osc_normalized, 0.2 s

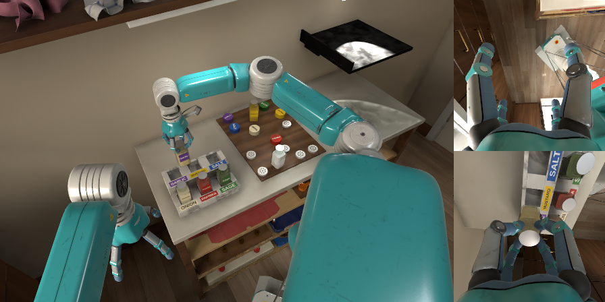R 572 -255 958, -1 -1 -100, -17 99 -1, 27, tips 0 -19 123, 20 0 122, 0 21 122, -21 0 122. L 445 126 1088, 0 0 -100, 0 -100 0, 126, tips 0 73 123, 73 0 123, 0 -73 123, -73 0 123. Base. Camera 153 285 1659, 28 -60 -75, -93 -36 -5

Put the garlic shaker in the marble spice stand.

[0.099, 0.156, -0.053, -0.005, -0.012, -0.043, 0.80, 0.000, 0.000, 0.000, 0.000, 0.000, 0.000, 0.000, 0.000, 0.000, 0.000, 0.000, 0.000, 0.000, 0.000, 0.000, 0.000, 0.000, 0.000, -1.00, 0.000, 0.000, 0.000, 0.000, 0.000, 0.000, 0.000, 0.000, 0.000, 0.000, 0.000, 0.000, 0.000, 0.000, 0.000]
